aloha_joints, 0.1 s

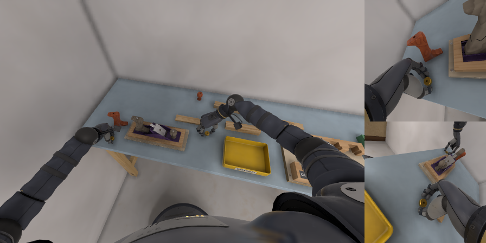R joints 35 40 -49 79 87 -68 -73, 493 -205 16, -1 -2 -100, 0 100 -2, 30, tips 15 24 124, 24 70 126, 6 70 125, -10 41 63, -22 40 56. L joints 18 41 -35 96 17 -60 48, 543 291 16, 0 -1 -100, -98 -18 0, 30, tips 15 -24 125, 24 -69 126, 6 -69 126, -10 -42 63, -22 -39 57. Torso joints 858. Base. Head -9 55. Camera 122 -12 679, 57 -9 -82, -16 -99 0
[0.306, 0.714, -0.612, 1.673, 0.301, -1.053, 0.836, 0.31, 0.015, -0.024, 0.125, 0.024, -0.069, 0.126, 0.006, -0.069, 0.126, -0.010, -0.042, 0.063, -0.022, -0.039, 0.057, 0.610, 0.704, -0.861, 1.375, 1.514, -1.188, -1.270, 0.31, 0.015, 0.024, 0.124, 0.024, 0.070, 0.126, 0.006, 0.070, 0.125, -0.010, 0.041, 0.063, -0.022, 0.040, 0.056, 0.858, 0.000, 0.000, 0.000, -0.162, 0.953]

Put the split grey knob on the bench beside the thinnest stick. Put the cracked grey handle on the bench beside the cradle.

[0.323, 0.751, -0.602, 1.732, 0.358, -1.089, 0.800, 0.45, 0.015, -0.017, 0.125, 0.024, -0.076, 0.126, 0.006, -0.076, 0.126, -0.010, -0.042, 0.064, -0.021, -0.039, 0.059, 0.607, 0.736, -0.845, 1.461, 1.499, -1.176, -1.158, 0.49, 0.015, 0.014, 0.124, 0.024, 0.079, 0.126, 0.006, 0.078, 0.125, -0.010, 0.041, 0.065, -0.022, 0.040, 0.057, 0.858, 0.000, 0.000, 0.000, -0.162, 0.953]
